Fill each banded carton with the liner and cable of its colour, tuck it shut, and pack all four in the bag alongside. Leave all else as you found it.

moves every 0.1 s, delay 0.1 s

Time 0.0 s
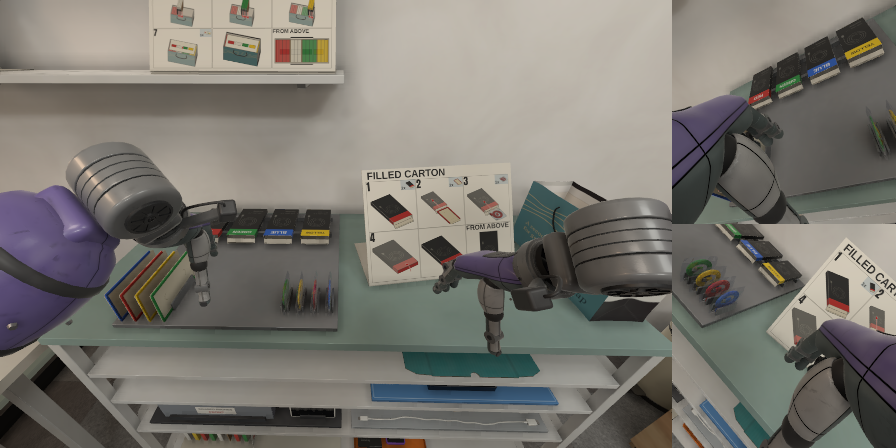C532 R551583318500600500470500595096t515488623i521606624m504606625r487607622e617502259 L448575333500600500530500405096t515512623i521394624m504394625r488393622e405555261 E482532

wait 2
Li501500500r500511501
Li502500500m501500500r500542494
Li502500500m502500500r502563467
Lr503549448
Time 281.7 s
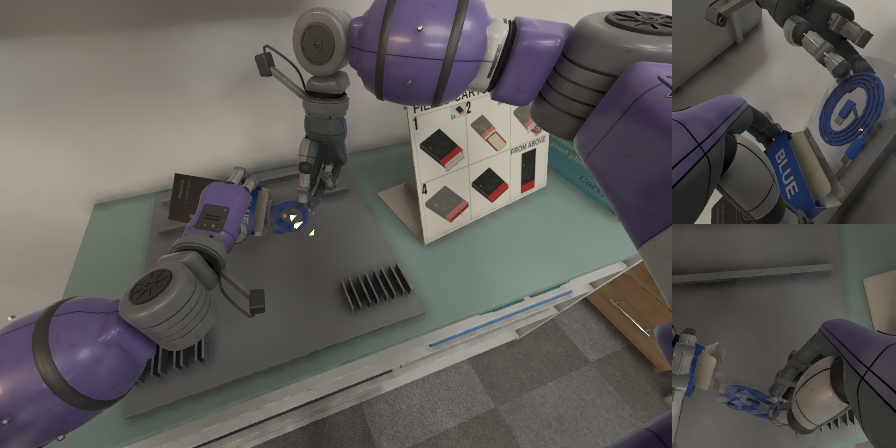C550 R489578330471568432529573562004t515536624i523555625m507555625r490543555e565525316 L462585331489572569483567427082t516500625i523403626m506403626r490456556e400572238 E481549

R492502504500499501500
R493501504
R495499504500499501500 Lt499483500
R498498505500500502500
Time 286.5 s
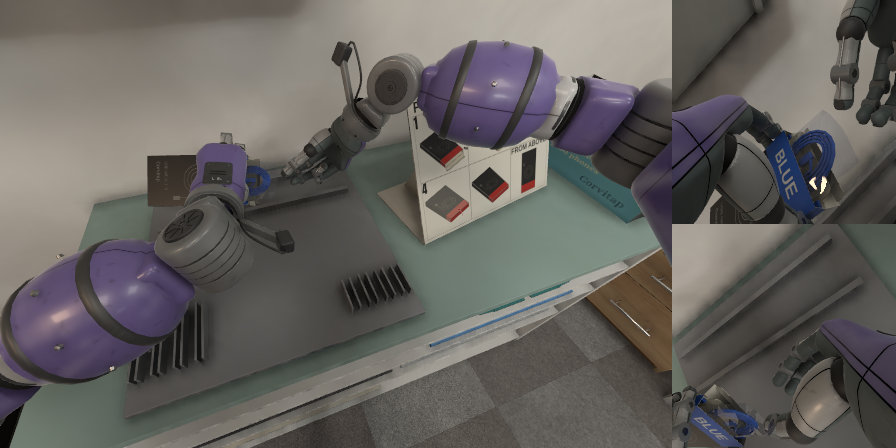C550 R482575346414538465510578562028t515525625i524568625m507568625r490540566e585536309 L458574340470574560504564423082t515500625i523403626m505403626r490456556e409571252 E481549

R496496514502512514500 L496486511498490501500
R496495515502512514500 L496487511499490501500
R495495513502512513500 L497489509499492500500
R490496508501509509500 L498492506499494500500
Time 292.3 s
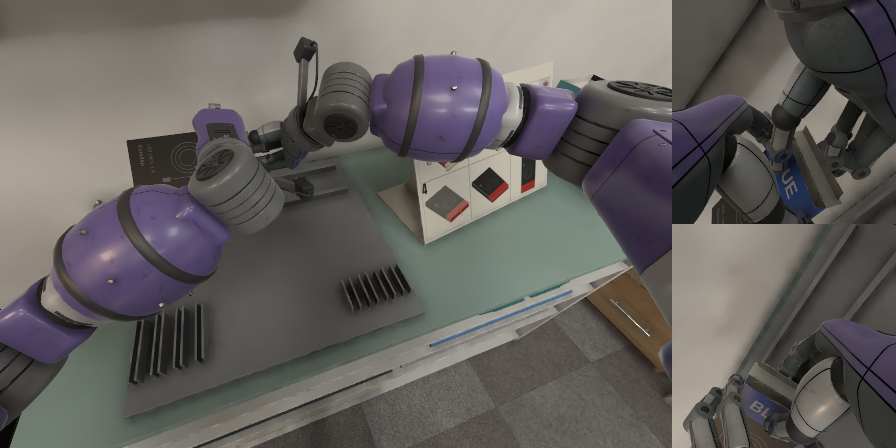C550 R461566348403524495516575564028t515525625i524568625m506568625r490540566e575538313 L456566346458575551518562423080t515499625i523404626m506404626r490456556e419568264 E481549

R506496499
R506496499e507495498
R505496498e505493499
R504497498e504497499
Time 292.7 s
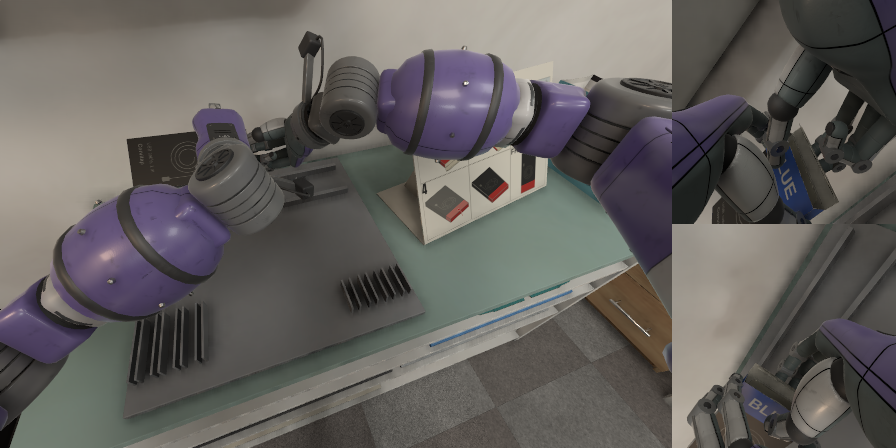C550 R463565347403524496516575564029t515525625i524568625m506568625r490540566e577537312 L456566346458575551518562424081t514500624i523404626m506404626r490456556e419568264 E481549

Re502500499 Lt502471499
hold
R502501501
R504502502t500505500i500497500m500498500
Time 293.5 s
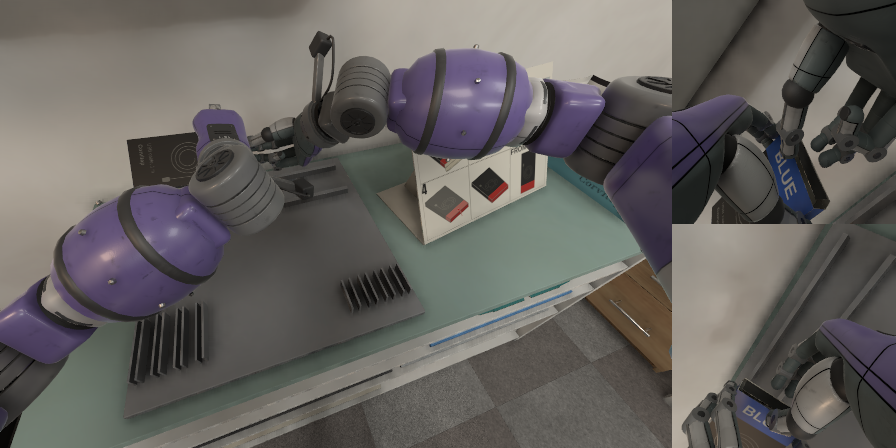C550 R466565348403524496516575564019t515530625i524564626m506564625r490540566e580536311 L456566346458575551518562423081t514500624i523404626m506404626r490456556e419568264 E481549

R505505505498495506500t500502500i500499500m500499500r500500501
R503504504498494507500t500503499i500497499m500497499r500500499
R501503503499495506500i500498500m500498500r500501498 Lt503471499
R501501502499497504500t500498500i500500501r500500501
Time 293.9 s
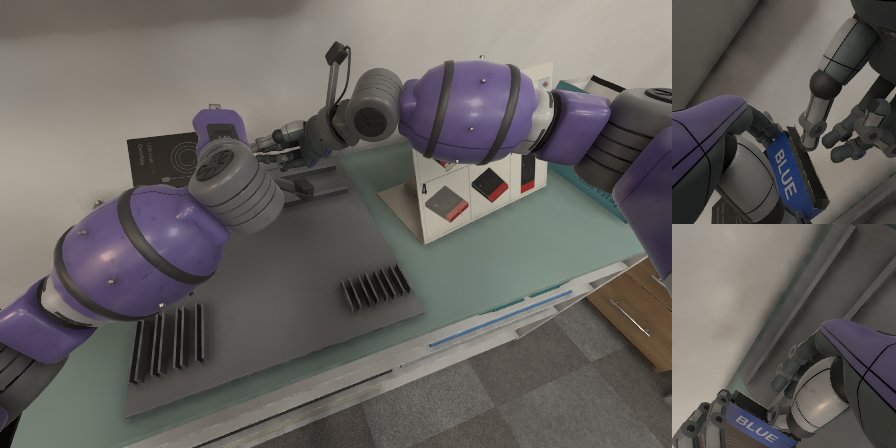C550 R468567350402516488505578563014t515533624i524562625m506563625r490540566e582539310 L456566346458575551518562423081t514500624i523404626m506404626r490456556e419568264 E481549

R501501501499498503500t500497501i500501501m500500501r500500502
hold
hold
hold
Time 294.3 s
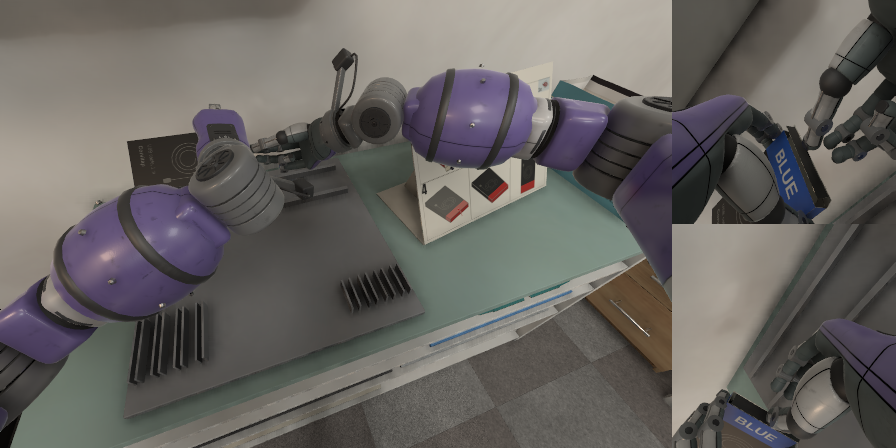C550 R469567350402511485500578562016t515532624i523562626m506562625r490540566e583540309 L456566346458575551518562423081t516500625i523404626m506404626r490456556e419568264 E481549

R499499499
R497498498
R495497496
R494496495501500500500
R494497496
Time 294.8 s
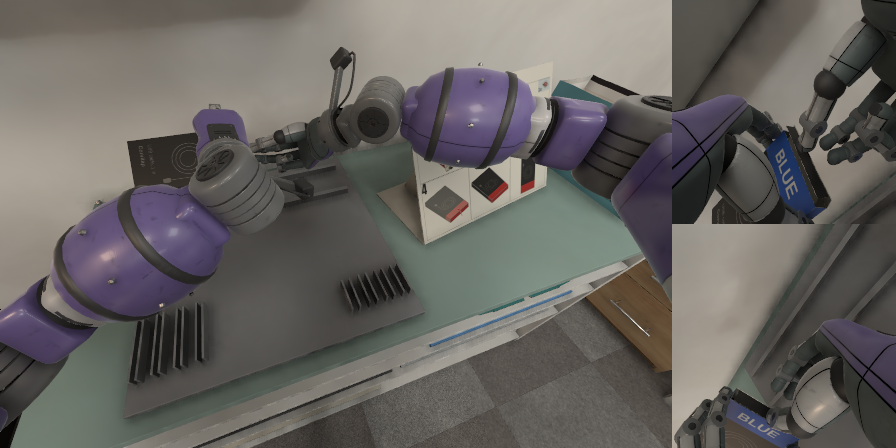C550 R467567350402511485500578562016t515531624i523562626m506562625r490540566e583540309 L456566346458575551518562423081t516500625i523404626m506404626r490456556e419568264 E481549

R495500498
R496502500 Lt500471499
R497504502
R498504503
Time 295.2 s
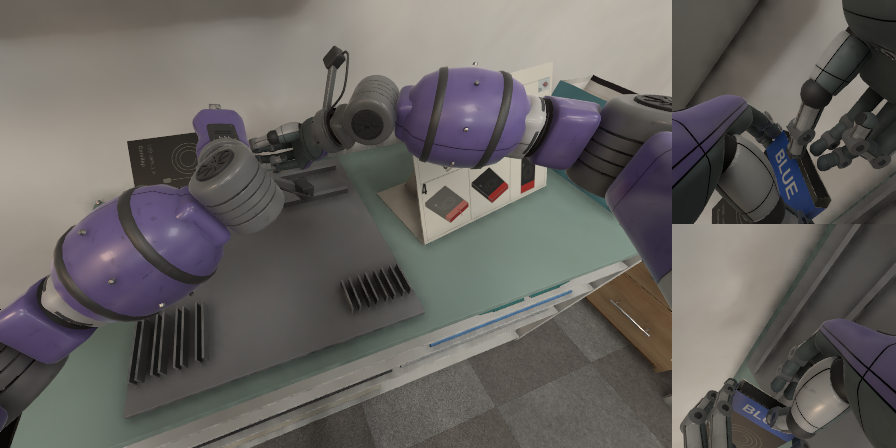C550 R465566349402511485500578563016t515531624i523562626m506562625r490540566e581540310 L456566346458575551518562423081t516500625i523404626m506404626r490456556e419568264 E481549

R499504503
R499503503
R499503502
hold
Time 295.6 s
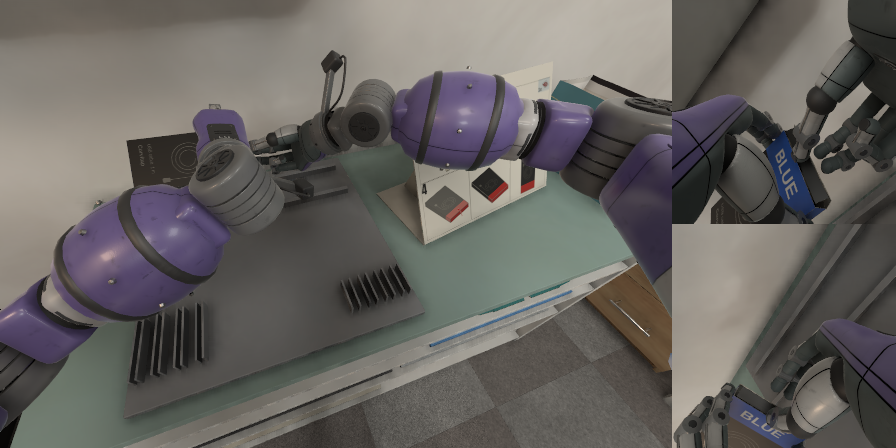C550 R465568350402511485500578563016t515531625i523562626m506562625r490540566e580541310 L456566346458575551518562423081t515500625i523404626m506404626r490456556e419568264 E481549

hold
hold
hold
Rt500501500i500494500m500495500
hold
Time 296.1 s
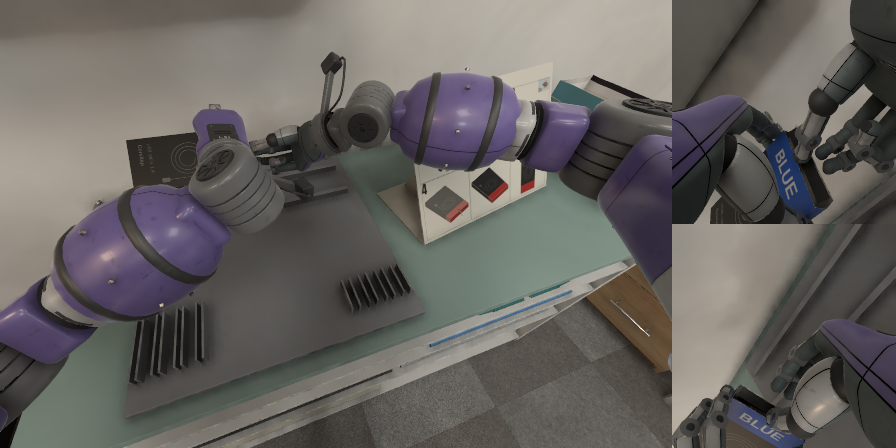C550 R464568350402511485500578563016t515531625i523562626m506562625r490540566e580541310 L455566346458575551518562423081t515500625i523404626m506404626r490456556e419568264 E481549

Ri500493500m500495500
Ri500493500m500495500
Rm500495500
Ri500496499m500494500
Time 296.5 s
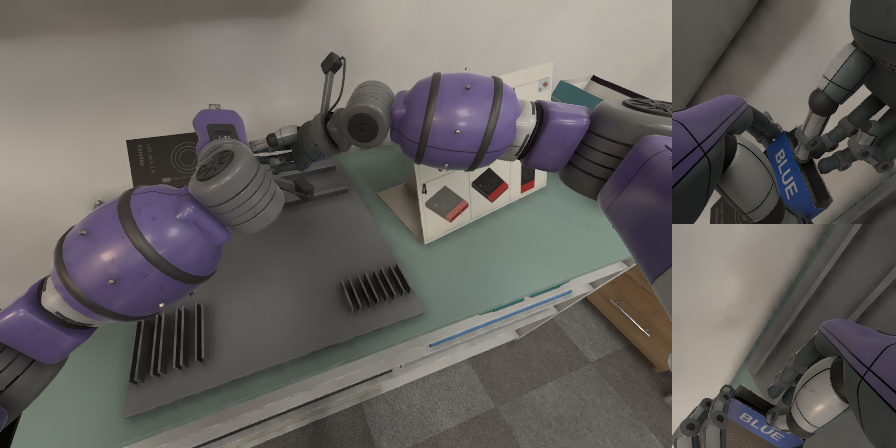C550 R464568350402511485500578563008t515531625i524553627m506555626r490540566e580541310 L455566346458575551518562423081t515500625i523404626m506404626r490456556e419568264 E481549

Rt500503499i500497499m500500499r500500499
Rr500500498
R499499499t500504500i500498500m500501500e500496501
R499498498499500500500t500503500
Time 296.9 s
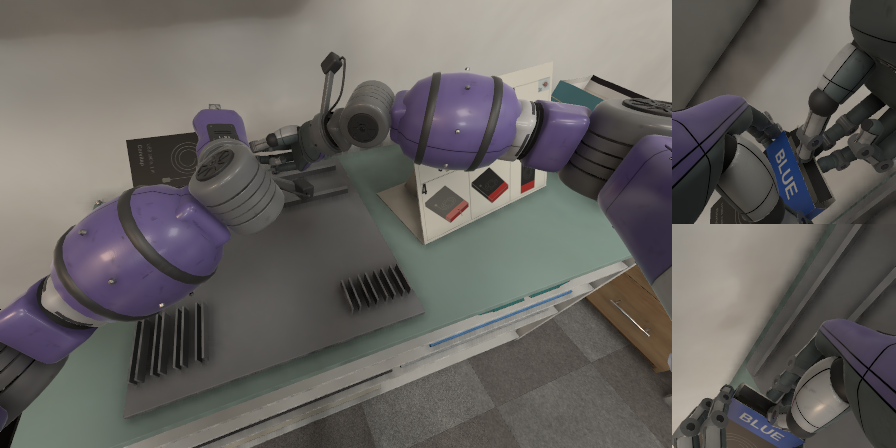C550 R464568350402511485500578563003t515533624i524550625m506554625r490540565e580541310 L455566346458575551518562424081t515500625i523404626m506404626r490456556e419568264 E481549

R500497497m500499500r500500499
R500497497
R500497497
R500496497500500501500
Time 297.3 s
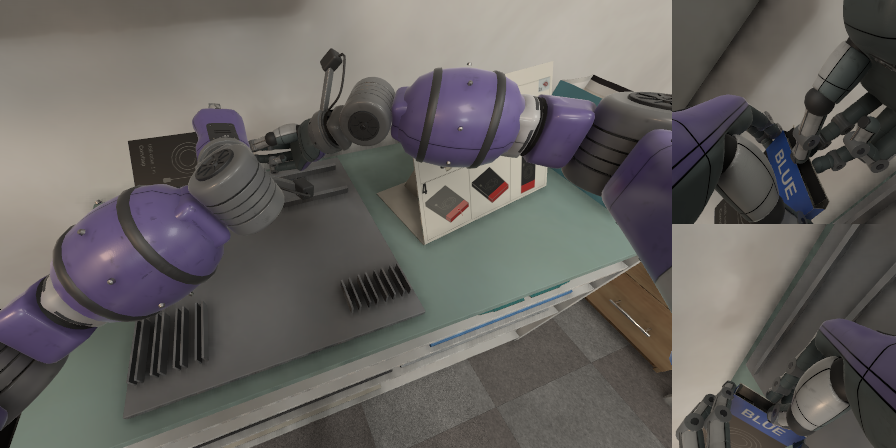C550 R464567349402511485500578562002t515534625i524549625m506553625r490540564e580539311 L456566346458575551518562424081t515500625i523404626m506404626r490456556e419568264 E481549

R500496497
R500497498
Rt500502500i500502501m500499500
hold
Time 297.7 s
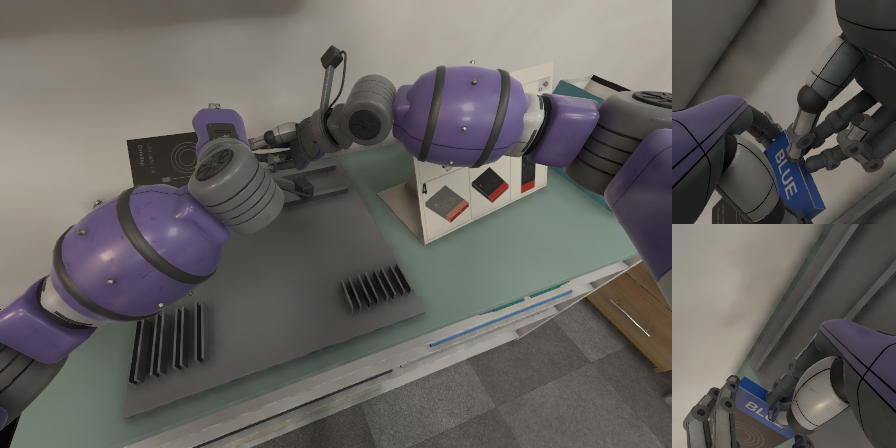C550 R464565348402510485499578562000t515535624i523547625m506553625r490540564e581539310 L456566346458575551518562424081t515500625i523404626m506404626r490456556e419568264 E481549

R500500500
Rm500499500
Rt500501500
hold
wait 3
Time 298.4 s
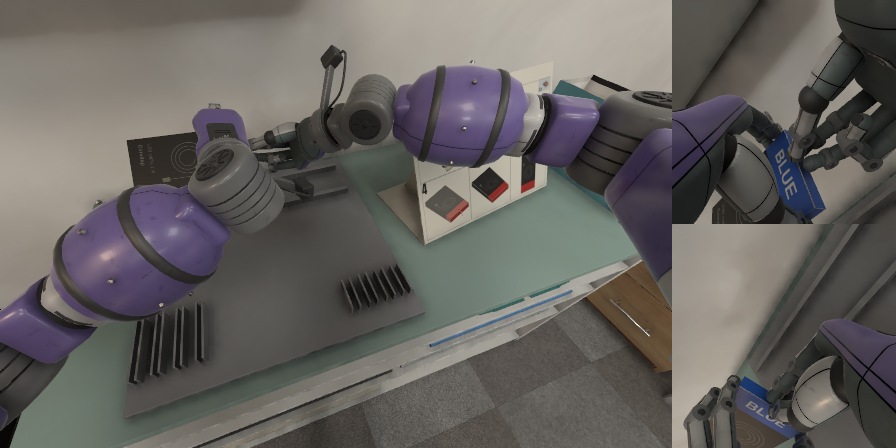C550 R464565348402510485499578562000t515538624i523549625m506551625r490540564e581539310 L456566346458575551518562423081t515500625i523404626m506404626r490456556e419568264 E481549

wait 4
R501499499500501499500
R501497498t500499500i500503500m500502500
R501496497501501499500t500497500i501509501m500507501r500500502
R501495496501501498500t500496500i501513501m500509500
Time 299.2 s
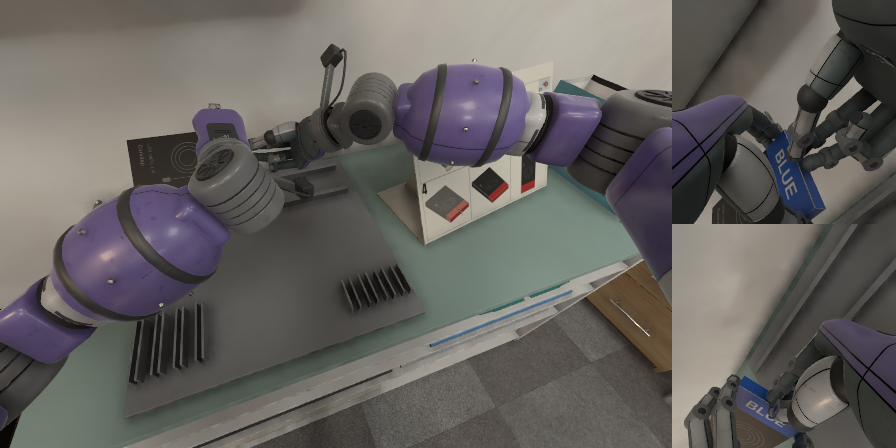C550 R465565348402511486500578562000t515537624i523550625m506551625r490540564e581539310 L456566346458575551518562423081t515500625i523404626m506404626r490456556e419568264 E481549

R500496497500501498500t500496500i500508500m500507500r500500502
R498497497500501499500
R496498497
R495499498
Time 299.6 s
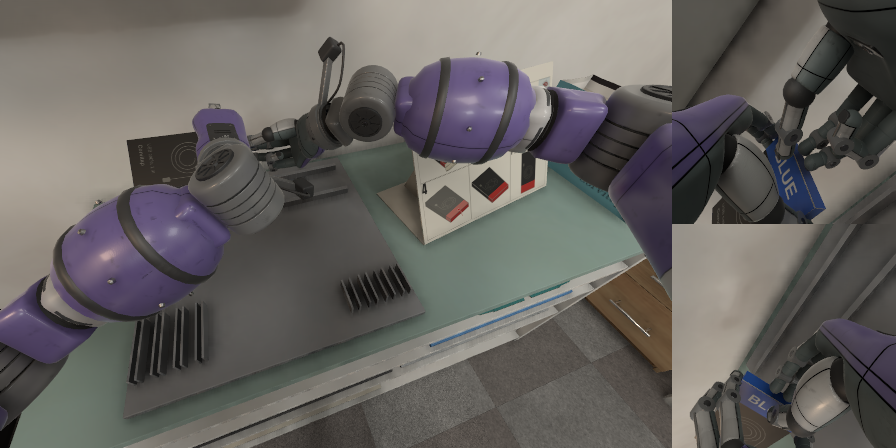C550 R465563346402514488503578563012t515533624i524560626m506560625r490540566e581538310 L456566346458575551518562424080t515500625i523404626m506404626r490456556e419568264 E481549

R496499499
R497500499t500497500i500503500m500503500
R499500500t500494500i500508500m500507500
R502501501t500494500i500509500m500508500
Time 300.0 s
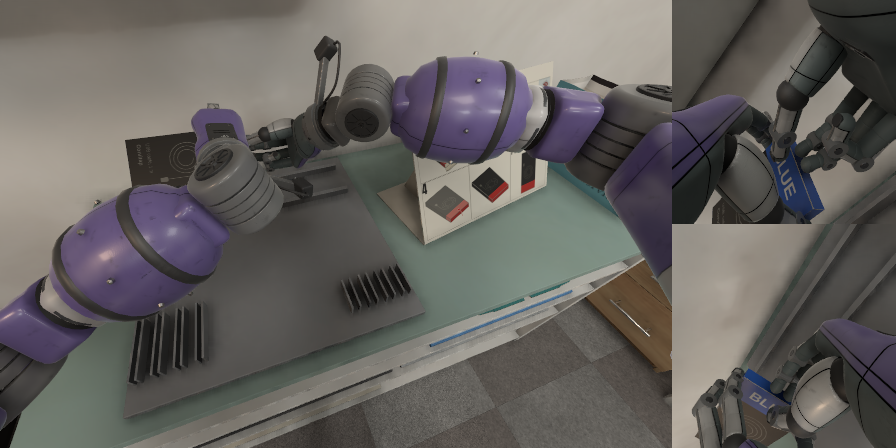C550 R464563346402514488503578563014t515532624i523561625m506561625r490540566e580538311 L455566346458575550519562424080t514500624i523404626m506404626r490456556e419568264 E481549

R505502503499499501500i501509500
R506504504499498503500i500504500m500501500
R504507505499495506500i500499500
R502509506498493508500i500497500
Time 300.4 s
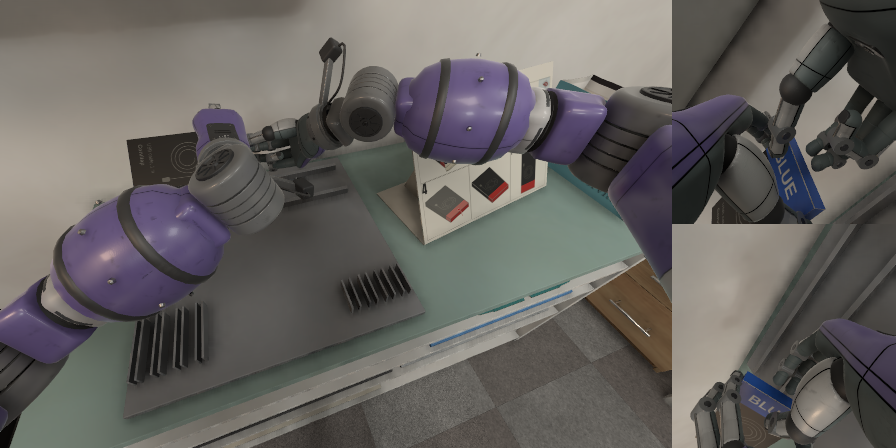C550 R465564347402512487501578562028t515526624i524571625m506568625r490540566e582538310 L456566346458575551518562424080t514500625i523404626m506404626r490456556e419568264 E481549

R500507506498494508500
R499505505499495506500
R500503502499497504500
hold
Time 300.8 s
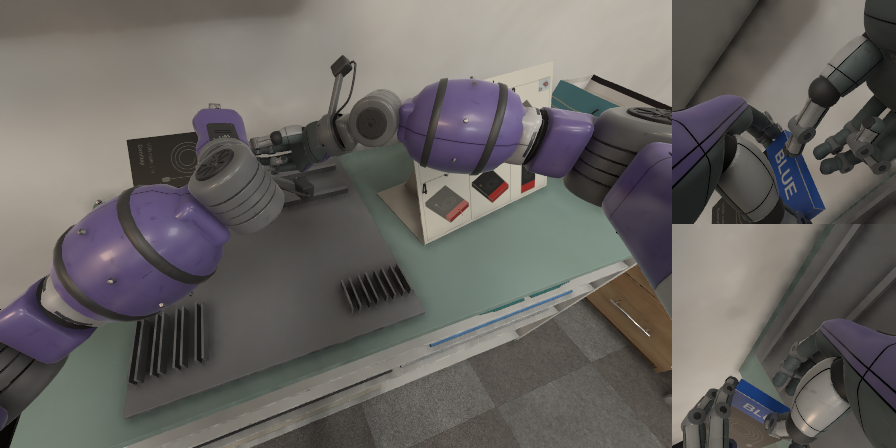C550 R465566349402501478487579560027t515526624i524568625m506568625r490540566e582543309 L456566346458575551518562423081t514500625i523404626m506404626r490456556e419568264 E481549

Lt503471499
hold
hold
hold
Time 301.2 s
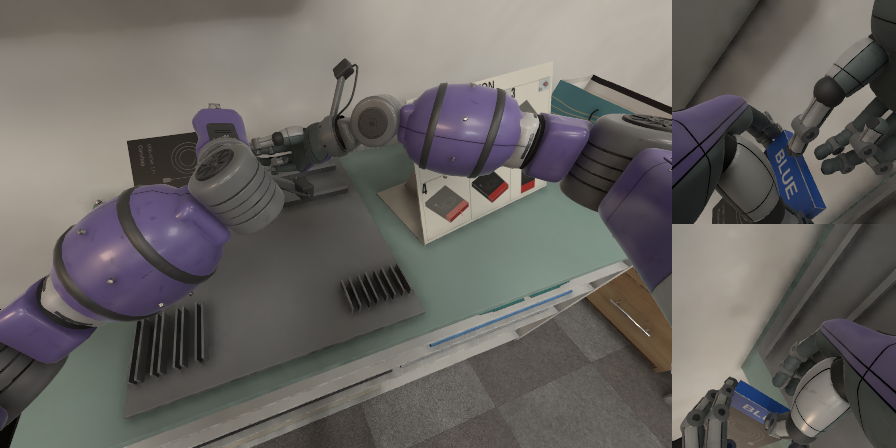C550 R465567349403499477485579559027t515526624i524568625m506568625r490540566e582544309 L456566346458575551518562424081t516500625i523404626m506404626r490456556e419568264 E481549

hold
hold
Lt500470499
hold
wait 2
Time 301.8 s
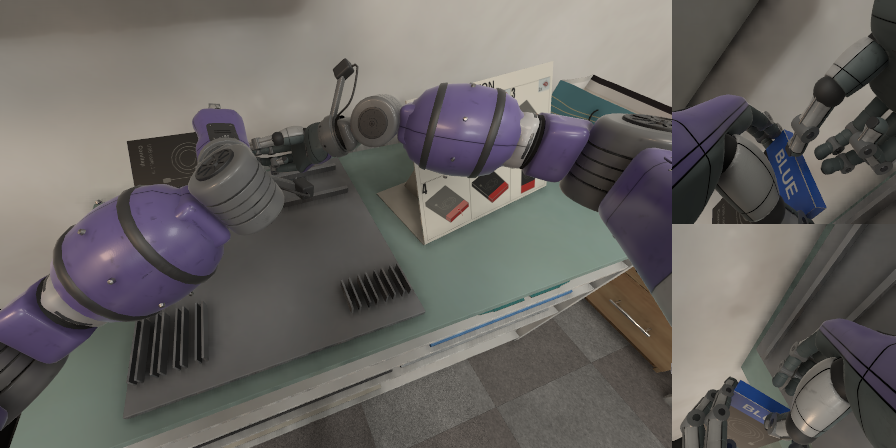C550 R465567349403499477485579559027t515526624i524568625m506568625r490540566e582544309 L456566346458575551518562423081t516500625i523404626m506404626r490456556e419568264 E481549

hold
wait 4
R497500500500499500500e497496502
R493500500e495497503
R488499498500499500500
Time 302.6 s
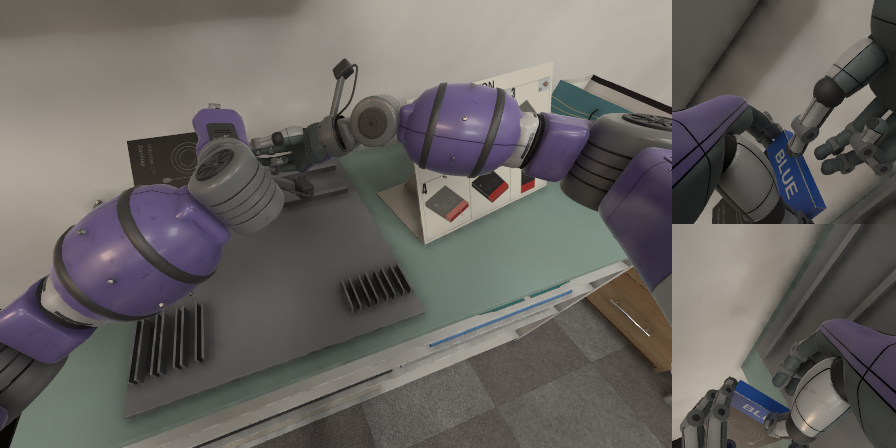C550 R465567349403499476485579559027t515526624i524568625m506568625r490540566e581544309 L456566346458575551518562424081t516500625i523404626m506404626r490456556e419568264 E481549

R485500496500499500500
R486499497
R491500498 Lt499471499
R495500499
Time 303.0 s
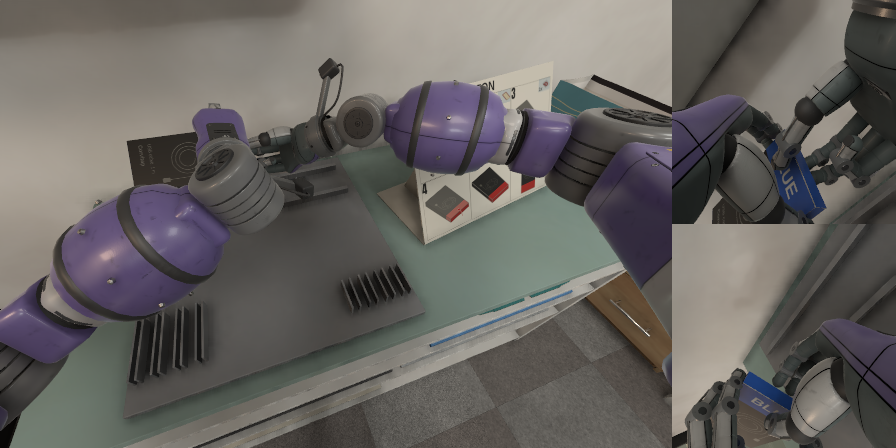C550 R460566348403499475484579559027t515526624i524568625m506568625r490540566e577544311 L456566346458575551518562424080t516500625i523404626m506404626r490456556e419568264 E481549

hold
R500500500
Rt500502500i500498500m500498500
Rt500505500i500496500m500496500
Ri500496500m500496500
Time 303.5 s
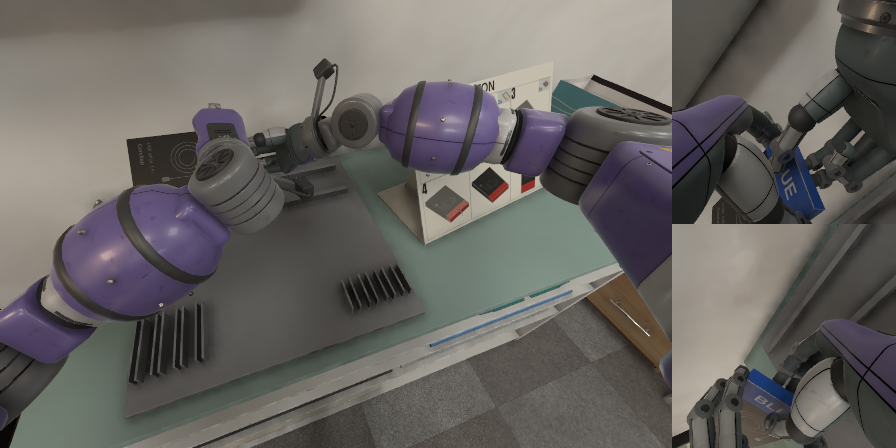C550 R458566347403499475484579559026t515527624i524567625m506567625r490540566e576543311 L456566346458575551518562424081t514500625i523404626m506404626r490456556e419568264 E481549

Rt500504500i500496500m500496500
Rt500504500i500496500m500496500 Lt502471499i499513502
Rt500504500i500496500m500496500
Rt500504500i500495500m500496500
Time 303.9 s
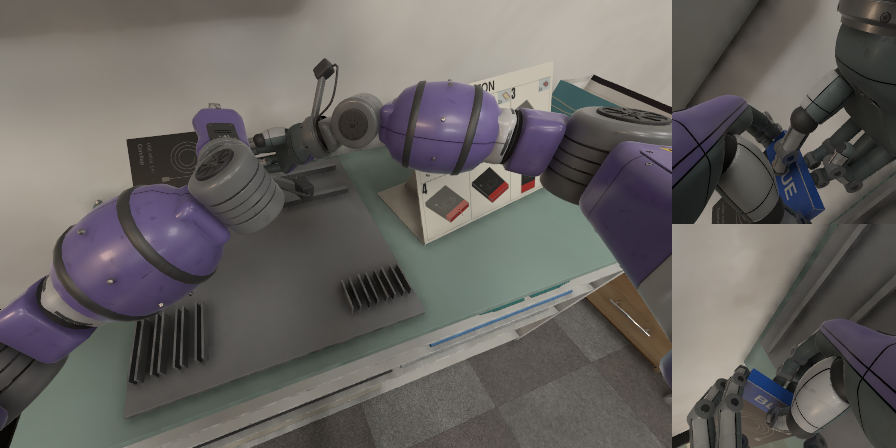C550 R458566347403499475484579559015t515532624i524562625m506562625r490540566e576543311 L456566346458575551518562423081t514500625i523404626m506404626r490456556e419568264 E481549

Rt500499500i500495500m500495500
Rt500504498i499498499m500499499
Rt501513496i499496498m500496498r500500498
Rt502521493i498493497m499493496r500500497
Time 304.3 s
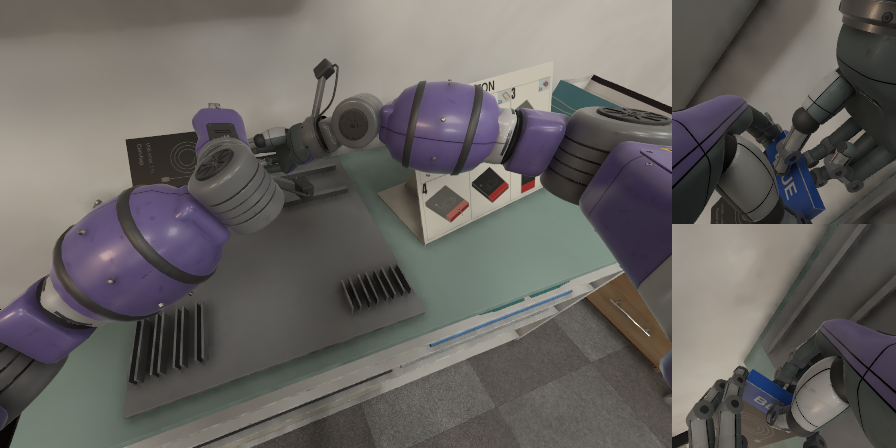C550 R458566348403499475484579559012t515532625i524559626m506559626r490540566e576543311 L456566346458575551518562424081t514500625i523404626m506404626r490456556e419568264 E481549

Rt502521493i498491497m499491496r500500497
Ri498490496r500500497
Rm500490495r500500497
Rr500500497
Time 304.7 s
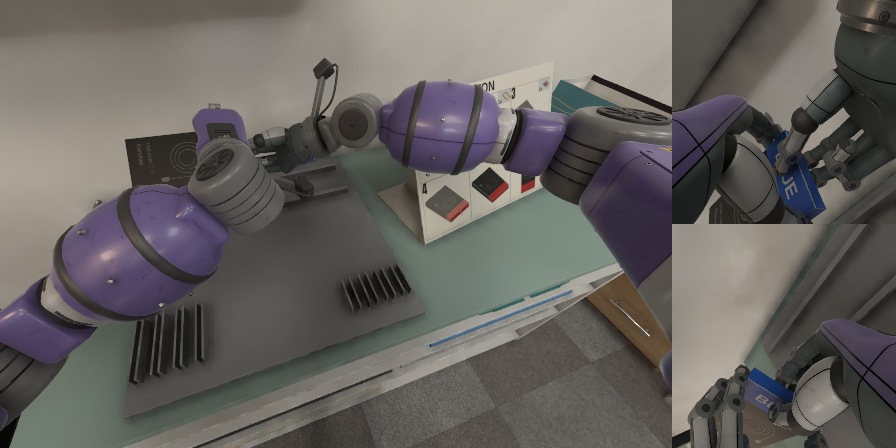C550 R458566347403499475484579559009t515535624i523559625m506559625r490540562e576543311 L456566346458575551518562423081t515500625i523404626m506404626r490456556e419568264 E481549

Rr500500497
hold
Rm499491496r500501497
hold
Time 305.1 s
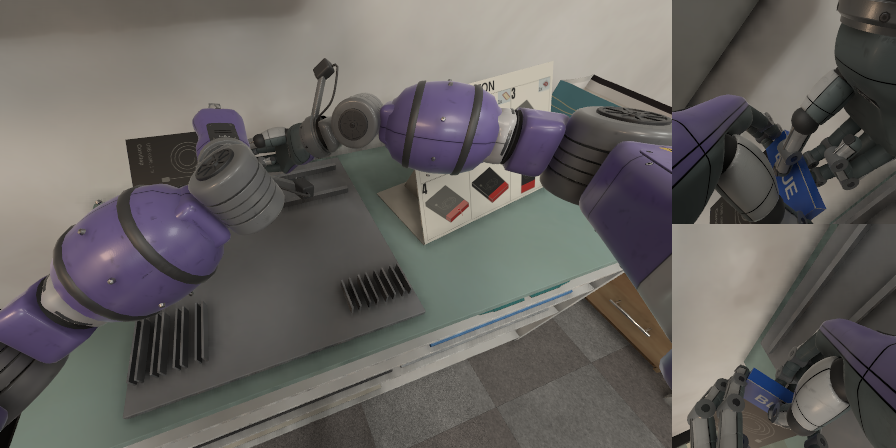C550 R458566347403499475484579559009t515535624i523559625m507559625r490540559e576543311 L456566346458575551518562423081t515500625i523404626m506404626r490456556e419568264 E481549

hold
Rr500501499
hold
hold
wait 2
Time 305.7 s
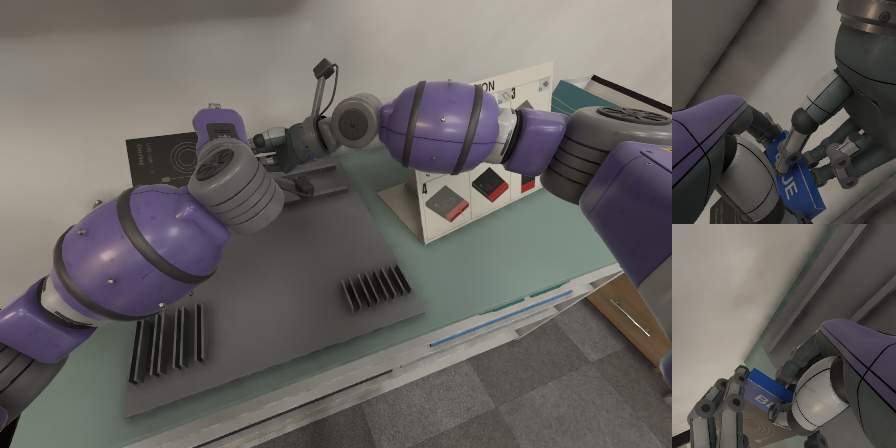C550 R458566347403499475484579559009t515535624i523559625m506559625r490542556e576543311 L456566346458575551518562423081t515500625i523404626m506404626r490456556e419568264 E481549

hold
hold
hold
hold
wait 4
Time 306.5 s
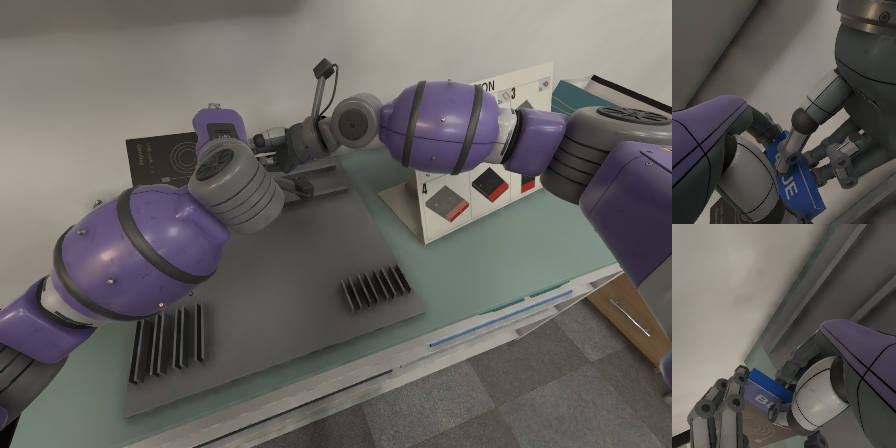C550 R458566347403499475484579559009t515535624i523559625m506559625r490542556e576543311 L456566346458575551518562423081t515500625i523404626m506404626r490456556e419568264 E481549

hold
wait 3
Lt501477500i499510501m500510500
Lt500492501i500503501m500504500
Lt500501500i500499500m500499500
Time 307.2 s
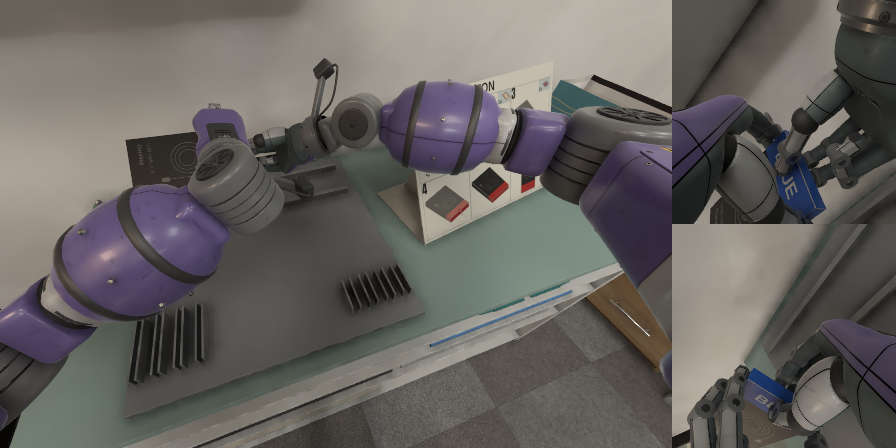C550 R458566347403499475484579559009t515535624i523559625m506559625r490542556e576543311 L456566346458575551518562423081t515500625i523404626m506404626r490456556e419568264 E481549

Lt500501500i500499500m500499500
Lt500501500i500499500m500498500
Lt500501500i500498500m500498500
Lt500502500i500498500m500497500
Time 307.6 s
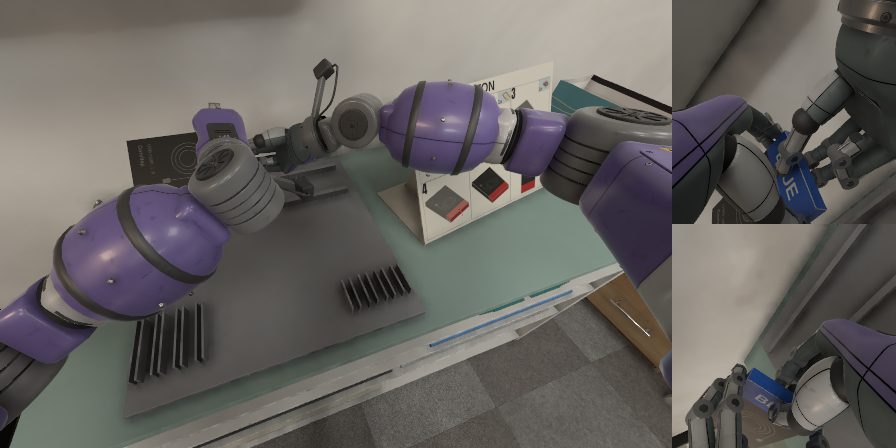C550 R458566347403499475484579559009t515535624i523559625m506559625r490542556e576543311 L456566346458575551518562424087t515504624i523401626m506402626r490456556e419568264 E481549

Li500498500m500498500
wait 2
R500500500 L500500499t500503500i500498500m500498500r500501502
R502502502 L501496497500500499500t500507499i500496499m500495500r500502505
R505504504 L502492493499501499500m500495500r500501505
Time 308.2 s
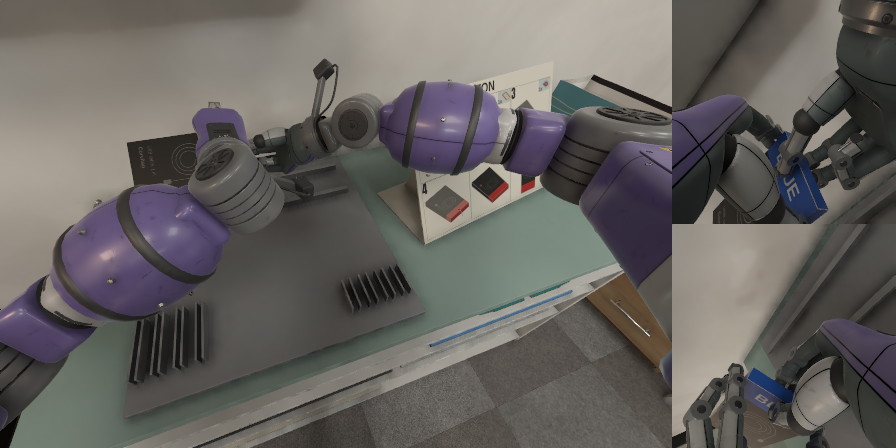C550 R458566347403499475484579559009t515535624i523559625m506559625r490542556e576543311 L456566346458575551518562424093t515506624i523398626m506399626r490457556e419568264 E481549

R512506506501500499500 L499490490496502498500r500501505
R519506506502499498500 L493491487493503496500i500499500r500501505e489492497
R530505505504499495500 L484493486490504494500e482491492
R538504502507500493500 L478496485488505492500m500499499r500501503e478493487
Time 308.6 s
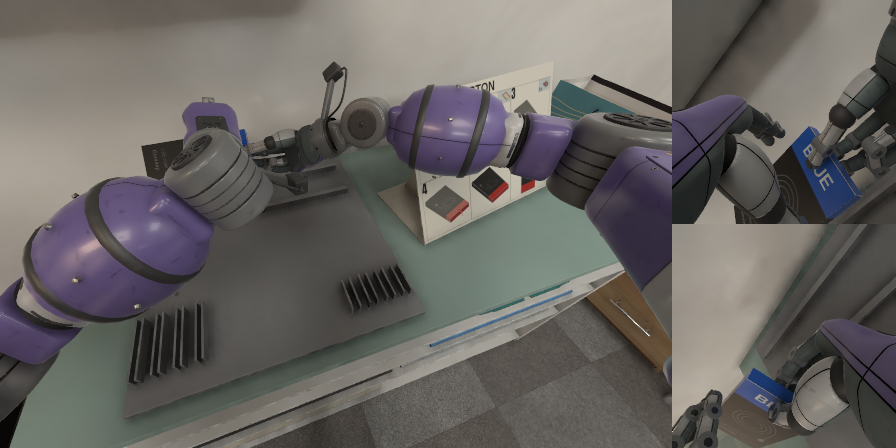C550 R463569350403501475485579560009t515535624i523559625m506559625r490542556e579545310 L455562341462579548518557420096t515512623i523395624m506394626r490459563e417566263 E481549

R546501498510500491500 L474498484486506491500e476493484
R552498495511499489500 L471499484485506491500
R555496493511499488500 L470499484484506491500
R554496492511499488500 L471500484485507490500
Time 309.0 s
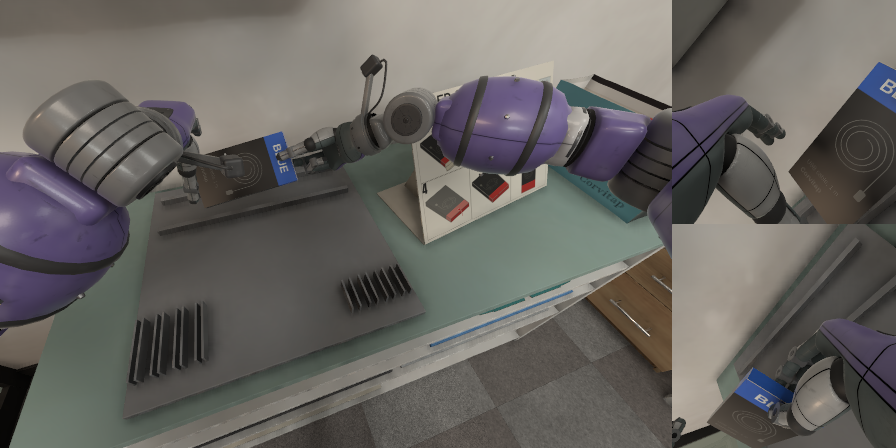C550 R483570349404517476495571570009t515535624i523559625m506559625r490542556e593540303 L445562334476591533517538409096t515512623i523396625m506393625r490460566e407563256 E481549

R554496492512499487500e534483471 L471500485485507490500
R554497492512499487500e533482468 L471501485485506491500
R555497492512499488500 L473501486486505492500
R553498492511499488500 L479501489488505493500
